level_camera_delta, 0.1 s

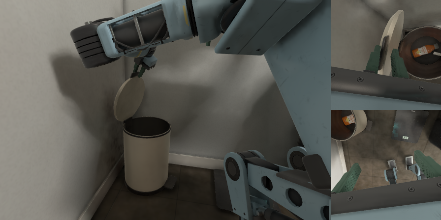R 228 -26 755, 0 100 0, 98 0 19, 110. L -126 119 852, -35 79 50, 77 55 -33, 23. Camera 729, 2 34 94, 100 -5 0

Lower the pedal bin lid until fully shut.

L539517483501500502501
